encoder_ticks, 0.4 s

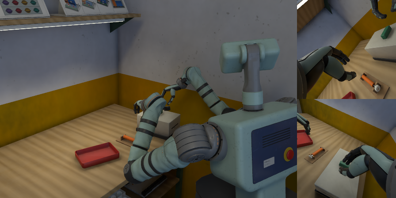R joints 73 13 -1 77 82 -116 54, 632 -29 986, -20 39 -90, 90 44 -1, 17, tips 13 27 103, 18 55 104, 4 58 105. L joints 49 26 -13 123 45 -117 73, 578 160 976, 42 0 -91, -91 -1 -42, 34, tips 13 -16 104, 18 -62 105, 4 -63 105. Torso joints 176. Base. Camera -477 728 1502, 81 -47 -35, -50 -87 1
2877,2191,2039,2918,2983,732,2664,17,13,27,103,18,55,104,4,58,105,2609,2341,1896,3453,2564,713,2874,34,13,-16,104,18,-62,105,4,-63,105,176,0,0,2048

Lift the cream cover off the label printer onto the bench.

2925,2192,2007,2710,2922,921,2458,26,12,20,104,18,59,106,4,59,106,2608,2341,1896,3454,2564,713,2874,34,13,-16,104,18,-62,105,4,-62,106,176,0,0,2048
